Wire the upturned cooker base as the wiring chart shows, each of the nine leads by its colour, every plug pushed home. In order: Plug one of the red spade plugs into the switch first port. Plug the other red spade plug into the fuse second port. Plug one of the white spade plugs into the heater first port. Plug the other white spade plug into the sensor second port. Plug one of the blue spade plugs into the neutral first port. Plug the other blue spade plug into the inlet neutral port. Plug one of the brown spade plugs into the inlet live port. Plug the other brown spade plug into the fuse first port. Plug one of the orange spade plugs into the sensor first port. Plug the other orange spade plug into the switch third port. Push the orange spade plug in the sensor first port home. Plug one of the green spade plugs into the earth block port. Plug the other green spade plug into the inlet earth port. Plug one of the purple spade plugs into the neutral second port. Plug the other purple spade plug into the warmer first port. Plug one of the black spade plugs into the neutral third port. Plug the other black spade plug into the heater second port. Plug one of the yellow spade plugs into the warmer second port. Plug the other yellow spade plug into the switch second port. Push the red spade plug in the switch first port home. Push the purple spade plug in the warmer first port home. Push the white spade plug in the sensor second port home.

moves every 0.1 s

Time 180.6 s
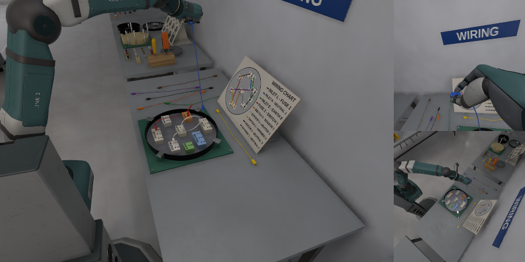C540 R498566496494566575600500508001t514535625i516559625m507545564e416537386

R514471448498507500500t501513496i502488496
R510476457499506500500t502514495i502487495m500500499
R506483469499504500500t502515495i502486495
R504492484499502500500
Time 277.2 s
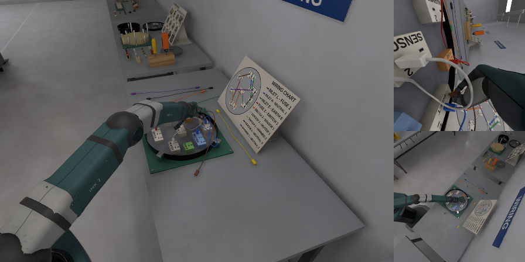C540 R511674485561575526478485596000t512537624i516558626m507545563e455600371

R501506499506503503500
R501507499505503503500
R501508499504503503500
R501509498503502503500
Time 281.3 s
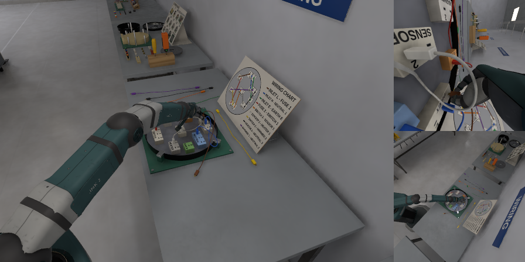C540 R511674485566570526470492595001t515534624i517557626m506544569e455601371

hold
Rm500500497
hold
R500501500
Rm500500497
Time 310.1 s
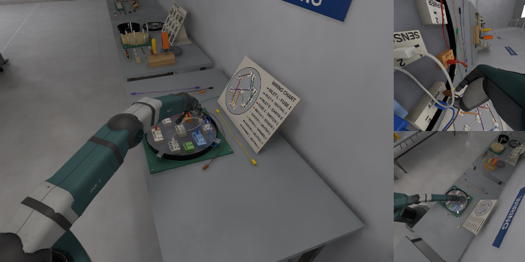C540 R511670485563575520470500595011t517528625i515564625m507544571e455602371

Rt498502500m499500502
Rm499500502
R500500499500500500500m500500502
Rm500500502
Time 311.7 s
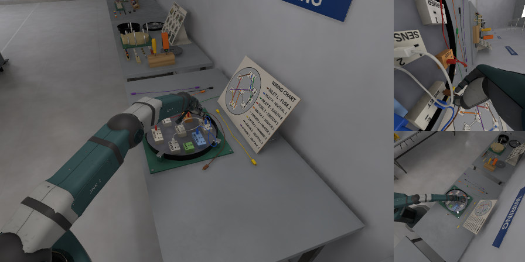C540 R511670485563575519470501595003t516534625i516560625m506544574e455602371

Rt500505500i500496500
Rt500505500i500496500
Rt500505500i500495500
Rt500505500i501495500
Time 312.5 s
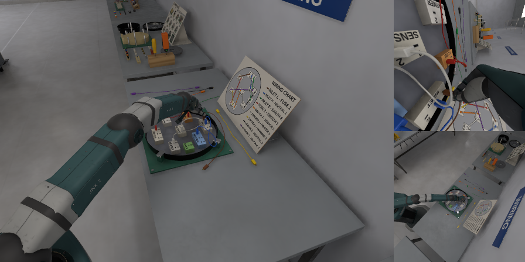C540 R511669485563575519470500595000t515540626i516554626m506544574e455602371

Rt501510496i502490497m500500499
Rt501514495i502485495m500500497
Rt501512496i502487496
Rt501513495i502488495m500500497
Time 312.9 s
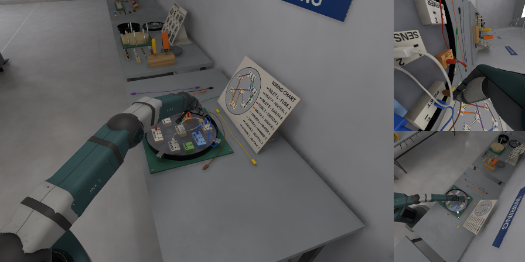C540 R511670485563575519470500595000t515541625i517551626m506544571e455602371

Rt501515495i502487495m500500497
Rt501516494i502486494m500500497
Rm500500497
Ri503485494m500500497
Rm500500497
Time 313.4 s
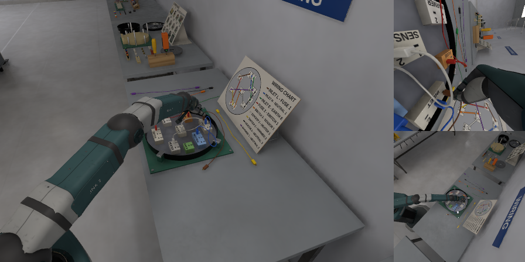C540 R511670485563575519470500595000t515542625i517552626m506544567e455602371

R500502500m500500497
R500505500m500500497
R500508500m500501498
R500510499500500500500m500501498
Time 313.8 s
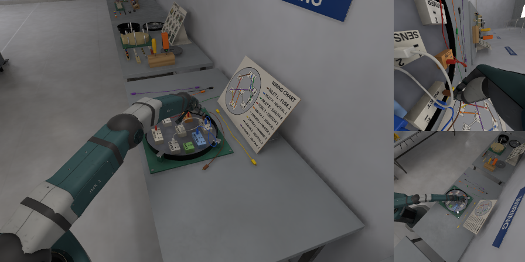C540 R511670485563575520470500595000t516542625i518552626m506545563e455602371

R500512499
R500511499
R500511498
hold
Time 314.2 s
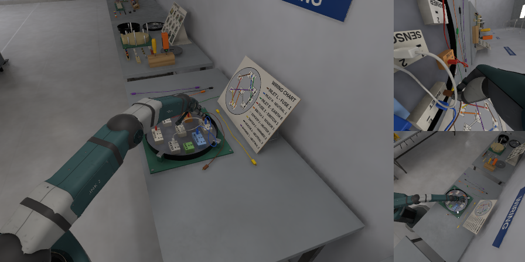C540 R511671485564574521470499595000t516542625i518552626m506545563e455602371

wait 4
R500507499t501512495i501488495m500500501
R500504500t500501498i500498498m500499505
R501502500t499489500i498511500m500501507
R500501500t499485500i498515500m500499509
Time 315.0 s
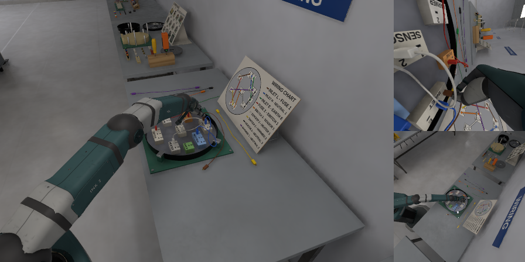C540 R511671485563575520470500595000t515541624i518554625m506544567e455602371

R499500501t500484500i497516500m500499508
R499498501m500498505
Rt500497500i499503500m500500502
R500497500i500499500
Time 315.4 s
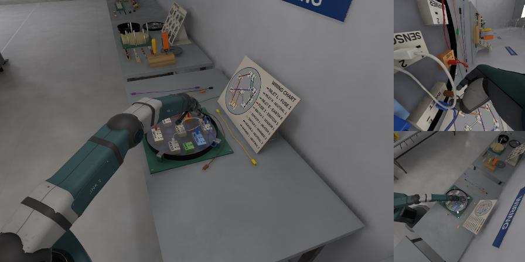C540 R511671485563575520470500595015t515526624i515569625m506543574e455602371

R496495500
R492491498500499501500
R486481495
R486474489498499501500
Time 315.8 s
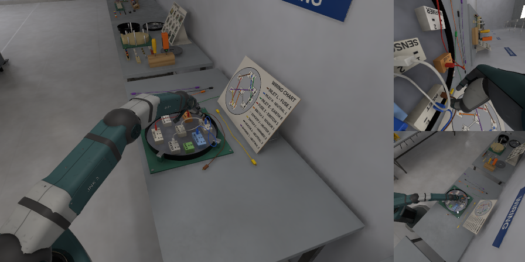C540 R508667484563575520469500595014t515526624i515567625m506544574e453596371

R499475477493499500500
R516482465487500500500
R529489455484500501500
R533494450482500501500
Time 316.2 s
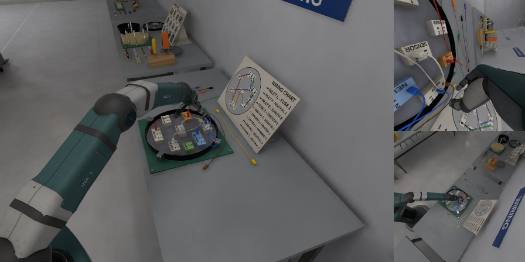C540 R512659472562577510468513594014t515526624i515567625m506544574e455582365

R534496446481500502500
R532497444481499503500
R530497443481499504500
R528497441482499505500
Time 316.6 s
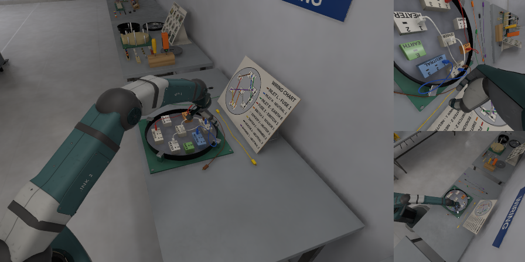C540 R523657449560579491466536587014t515526624i515567625m506544574e460576359

R526498439482499506500
R523498438482498507500
R519499437483497508500
R517499437484497509500
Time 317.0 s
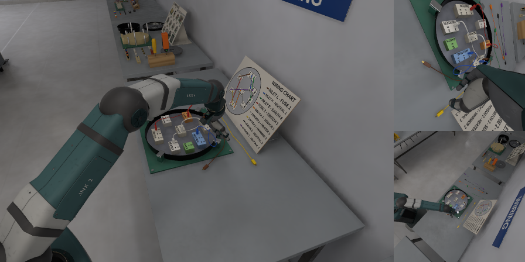C540 R532656424554580473460552575014t515526624i515567625m506544574e466571352

R514499436484497510500
R511499436484497512500
R508499436485497513500
R505499436486497514500
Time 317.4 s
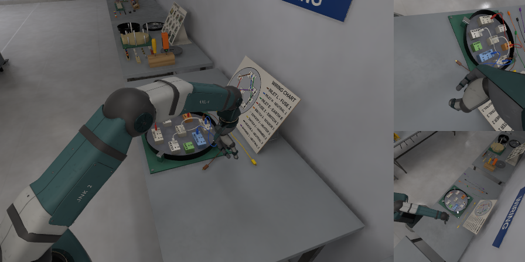C540 R535656398544580459448560561014t515526624i515567625m506544574e471568345

R501499436487497515500
R499499436487497516500
R496499437488497518500
R493499438489497519500
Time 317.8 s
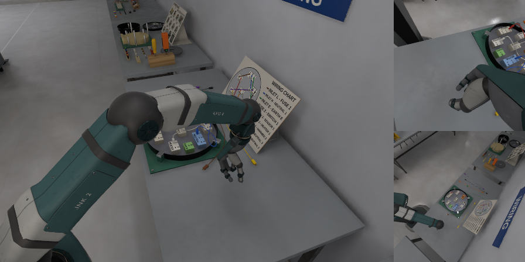C540 R534655371529580447433556548014t515526624i515567625m506544574e476565337

R490499439490497520500
R487499439492497522500
R485498439493498523500
R482499440494498524500
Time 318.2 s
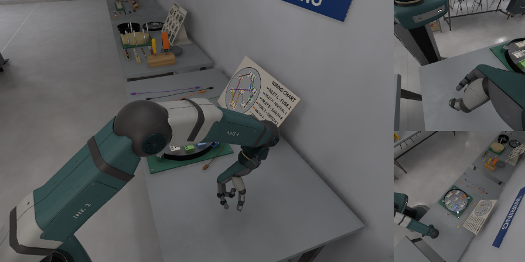C540 R529655345508579439417539539014t515526624i515567625m506544574e481565329

R480499441496499526500
R479499445498499527500
R483499457499500523500
R490500477500500513500
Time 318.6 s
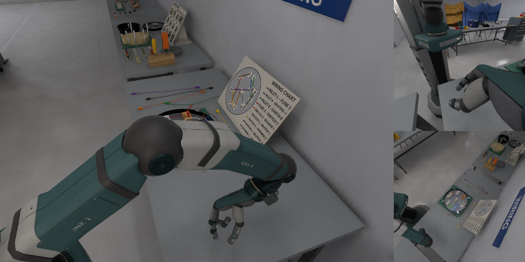C540 R520654323482576438408509537014t515526624i515567625m506544574e486567320

R496500494499500505500
R499500501499500501500
hold
hold
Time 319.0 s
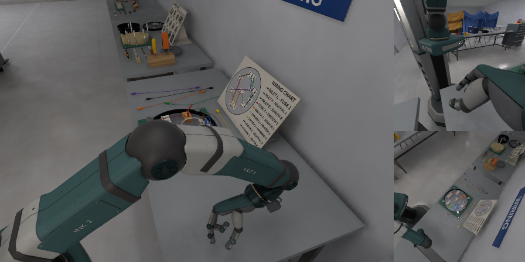C540 R519654322479575437407505537014t515526624i515567625m506544574e487568319

R502499485500504501500
R504499470500507503500
R505499461501509504500
R504499464501509503500
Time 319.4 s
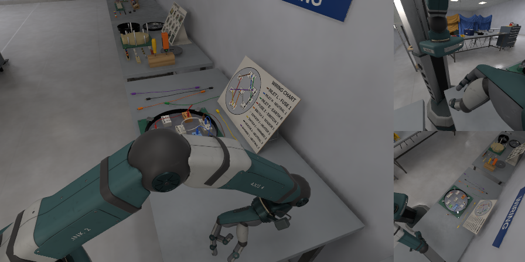C540 R520654312471575440411502545014t515526624i515567625m506544574e490568313

R502499478500506502500
R500500493500502501500
hold
hold
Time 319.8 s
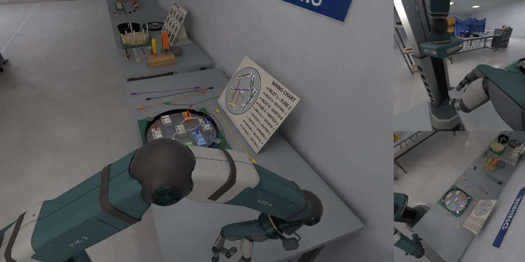C540 R520654306467574442413500549014t515526624i515567625m506544574e491568309

hold
R500500500
hold
hold
B500500501
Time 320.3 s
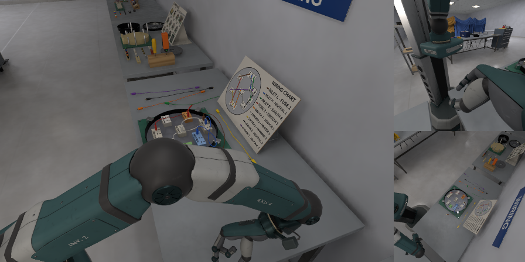C540 R520654306467574442413500549014t515526624i515567625m506544574e491568309

B500500506
B500500514
B500500523
R500499501 B500500531
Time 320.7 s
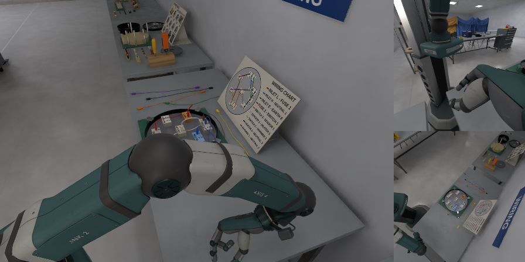C540 R519654311470574440411500545014t515526624i515567625m506544574e490568312

B500500539
R500500501 B500500546
B500500552
R499500501 B500500558
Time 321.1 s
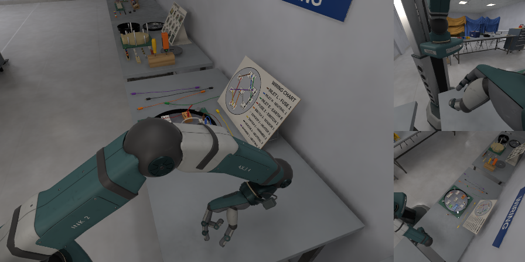C540 R514654326478574437406500533014t515526624i515567625m506544574e486568322

B500500564
B500500570
R500500500500500500500 B500500574
B500500578
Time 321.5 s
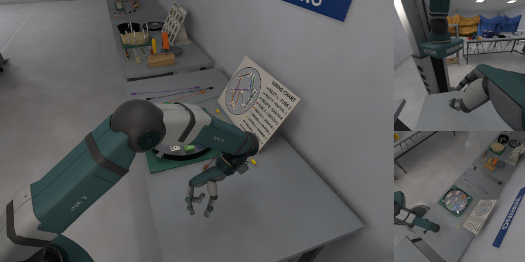C540 R503654346491574433401500513014t515526624i515567625m506544574e476568336

B500500582
B500500585
R499500501 B500500587
B500500588
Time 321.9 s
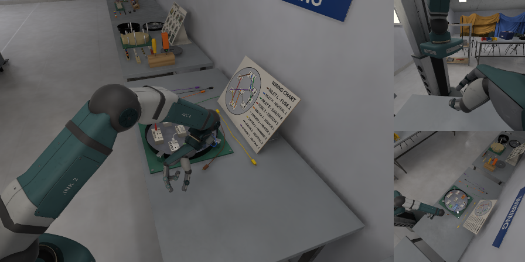C540 R485654366508574433401500488014t515526624i515567625m506544574e462568350

B500500589
B500500589
B500500588
B500500586
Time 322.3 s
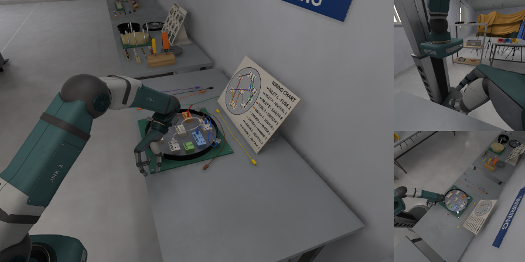C540 R462654382524574437407500464014t515526624i515567625m506544574e443568361

B500500584
B500500581
B500500577
B500500572
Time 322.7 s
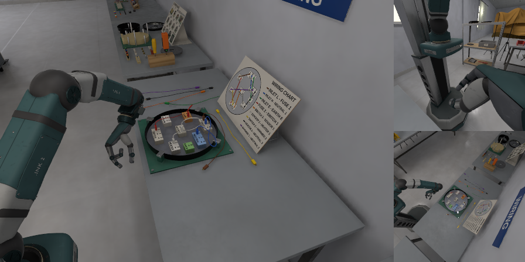C540 R438654391538574445417500444014t515526624i515567625m506544574e424568366

R501500500 B500500568
B500500563
B500500556
B500500549
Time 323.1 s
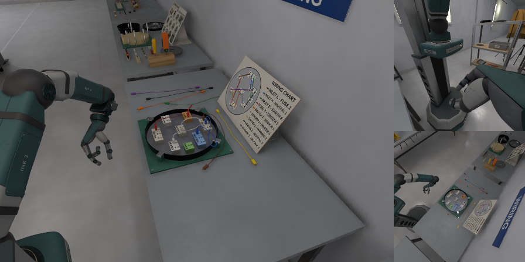C540 R419654395547574452428500430014t515526624i515567625m506544574e409568367

R501500500 B500500542
B500500536
B500500528
R501500500 B500500520
